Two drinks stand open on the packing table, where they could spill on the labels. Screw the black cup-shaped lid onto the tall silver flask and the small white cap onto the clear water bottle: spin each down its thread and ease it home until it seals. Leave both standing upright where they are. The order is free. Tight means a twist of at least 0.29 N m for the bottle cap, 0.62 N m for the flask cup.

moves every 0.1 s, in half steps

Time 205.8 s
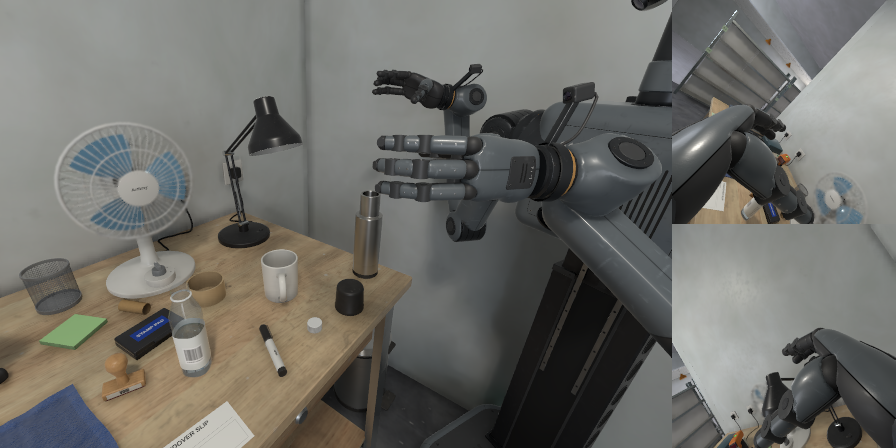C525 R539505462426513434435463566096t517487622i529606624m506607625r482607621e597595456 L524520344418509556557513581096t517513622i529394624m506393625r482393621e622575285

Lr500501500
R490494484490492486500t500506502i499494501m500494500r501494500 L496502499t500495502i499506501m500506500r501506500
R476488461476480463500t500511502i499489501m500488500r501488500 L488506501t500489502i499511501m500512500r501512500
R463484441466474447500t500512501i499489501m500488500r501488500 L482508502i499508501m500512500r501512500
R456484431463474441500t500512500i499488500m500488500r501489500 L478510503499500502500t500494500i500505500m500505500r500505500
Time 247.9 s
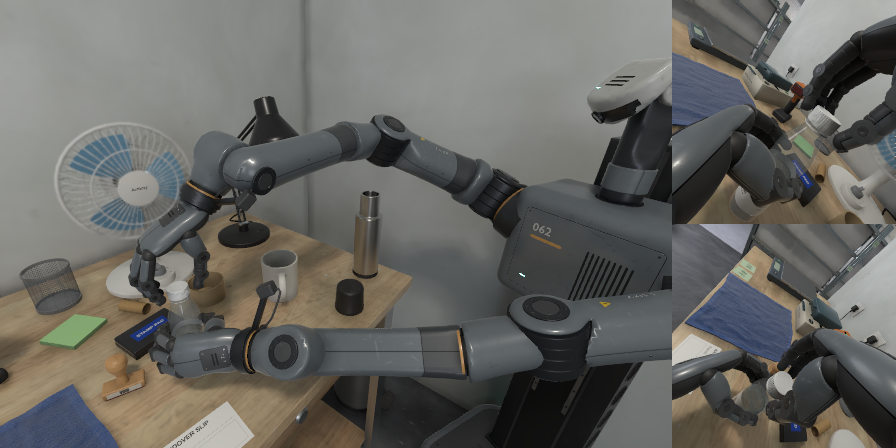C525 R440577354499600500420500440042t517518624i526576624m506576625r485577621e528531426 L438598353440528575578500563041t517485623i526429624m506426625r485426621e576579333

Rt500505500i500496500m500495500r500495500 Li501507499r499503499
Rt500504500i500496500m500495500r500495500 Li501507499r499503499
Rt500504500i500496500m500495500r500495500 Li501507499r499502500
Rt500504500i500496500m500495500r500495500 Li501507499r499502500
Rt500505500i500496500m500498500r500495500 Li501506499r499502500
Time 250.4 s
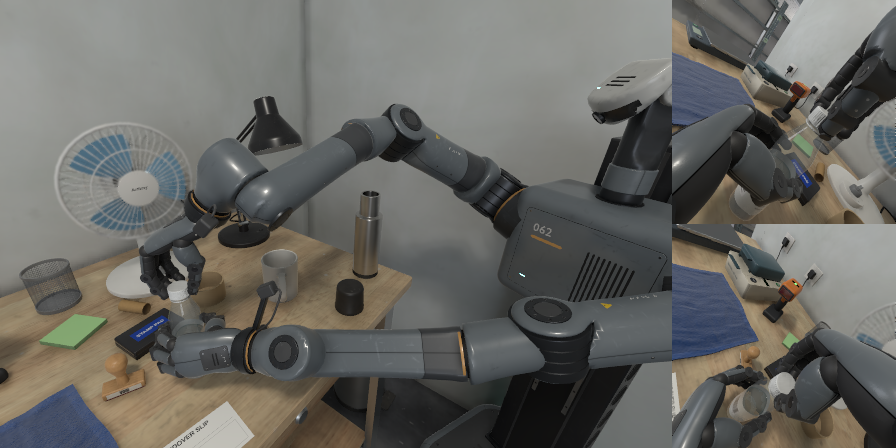C525 R440577353499600499400499508022t511529623i525566624m506568625r486562621e532525414 L438598353440527575578500562041t516485623i526429624m506426625r485425621e576579332

R499508504502512500500t515534486 Li501507499r499503500
R499508504501512498500 Li501507499r499503500
R498500500500500500500 L498500500500500500500i500507498r499503500
Rt516535485m500485494 Li500508498m500506498r499504499
R500502500 Li500508499r499504499
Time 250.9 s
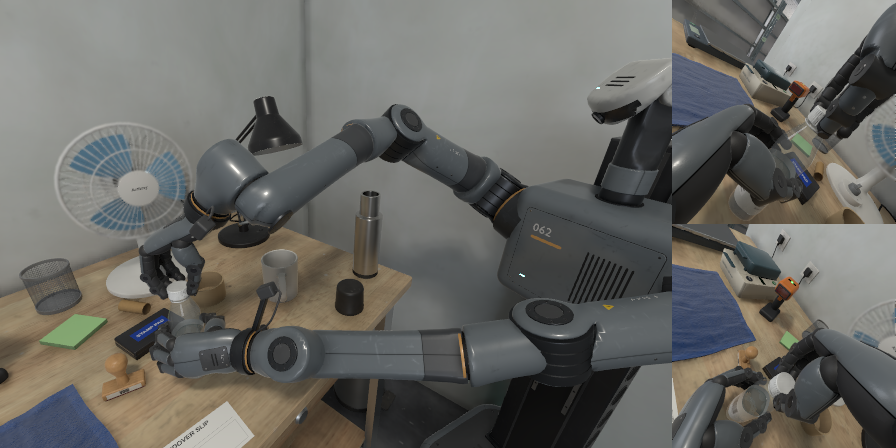C525 R440577353499600500401499511022t511528623i525566624m506568625r486562621e532525414 L438598353441527576579500561041t516485623i526429625m506425625r485425621e576579331

L500500500i500508499r499504499
Li500508498r499503499
Rt514534486i498482494m500486495 Lt503488499i500507498r499503499
Rt508517496i499491498m500493498 Lt501494499i500504499m500503499r499502500
Rt499500500i500501500m500500501 Lt500501500i500500501m500500501r500500501
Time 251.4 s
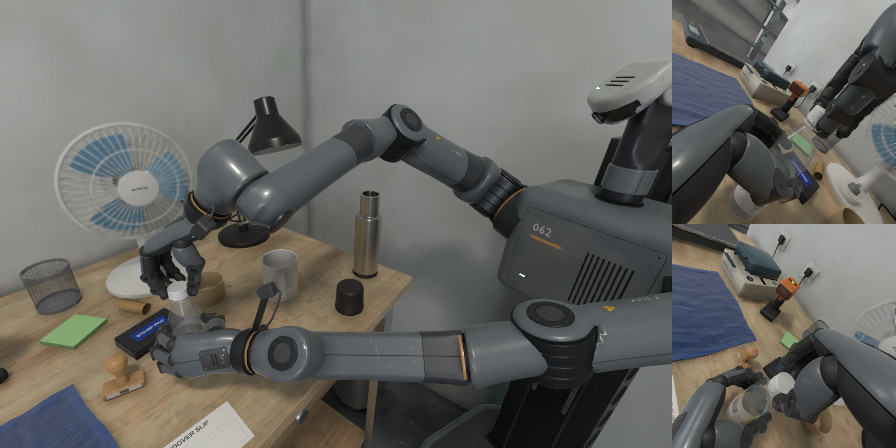C525 R440577353499600500401499510023t512528623i525567624m506568625r486562621e532525414 L439598353441527576579500561042t516485623i526428625m506425625r485425621e576579330

Rt500499500m500501500r500501500 Li500499500m500499500r500499500
Rt501499500i500502500m500502500r500502500 Lt500501500i500499500m500498500r500499500
Rt502499500i500502500m500502499r500503500 Lt500501500i500498499m500498499r500498499
Rt502498500i500504500m500503500r500504500 Lt500503500i500497500m500497500r500497500
Rt504490500i501511501m500508500r499511500 Lt501508500i501486499m500491499r499492500
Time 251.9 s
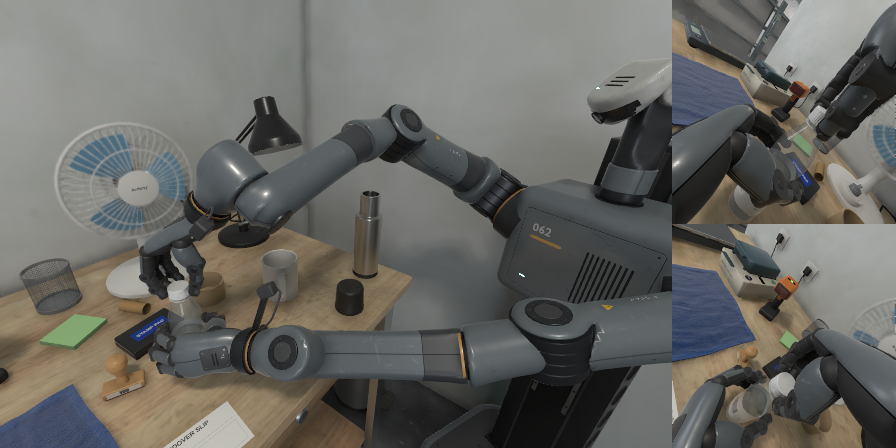C525 R440577354499600500401499511028t511525623i526569624m506571625r486564621e532526413 L438598353441527576579500562047t516488623i526426625m506423625r485422621e576579331

R500500500t504489500i501513500m500509500r499512500 L500500500t501514500i502483500m500487499r499487500
Rt503492500i501507500m500505499r499511500 Lt501511500i501486500m500488499r499488500
Rt502497500i500501500m500501500 Lt500504500m500493500
Rt501500500i500498500
Ri500498500
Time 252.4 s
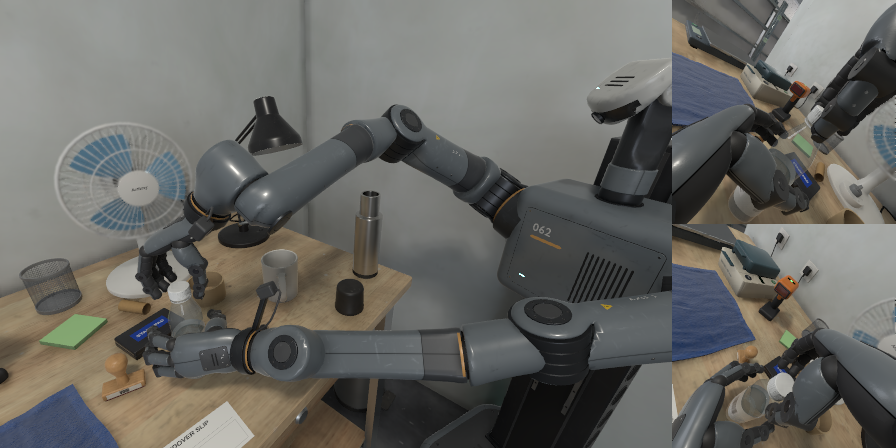C525 R440578354499600500401499512048t516515623i527579625m506579625r485578621e532526413 L438598353440527575578500562075t517500623i528408625m506408625r483408621e576579332

R500496500 L503500497
R500492500e501498498 L506498492e504512466
R502488500 L512496489e506524441
R501490498 L512494481
R500486498 L512492483
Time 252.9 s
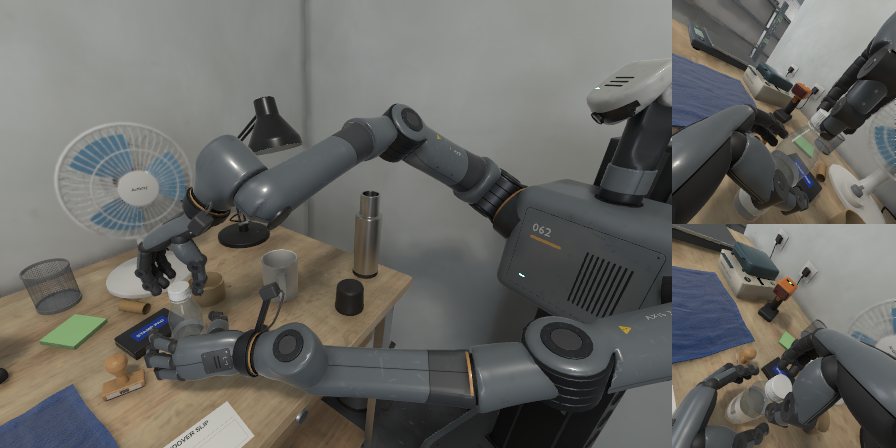C525 R440576353499600500401499512047t516515623i526578625m506578625r485579621e532525413 L440598351440528575578500562075t517499623i528408625m506408625r483408621e577582323

R502488501 L513494486
R500486502 L512494489
R500480500 L519492479
R500468498 L533486459
R501458498 L544482444
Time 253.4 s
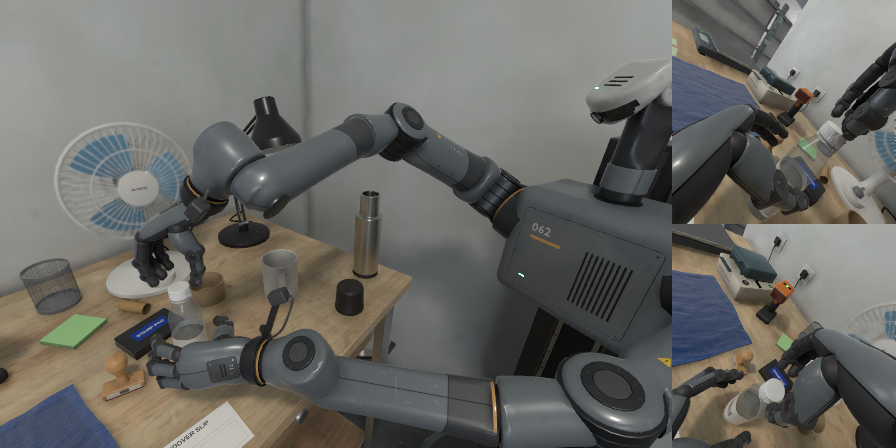C525 R439572354499600500401499512047t516515623i526578625m506578625r485579621e533524413 L444596346440528575578500562075t517499623i528408625m506408625r483408621e581583307

R503458497 L544482446
R502468500 L534486463
L515492486
R499498502
hold
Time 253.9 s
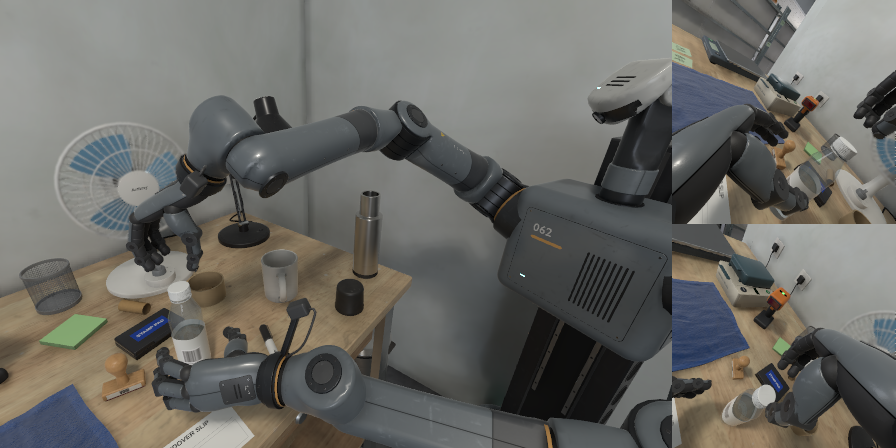C525 R440564353499600500401499512047t516515623i526578625m506578625r485579621e534524411 L452592336440527575578500562075t517499623i528408625m506408625r483408621e586582295

L500500500
hold
hold
R502498501
L500498498
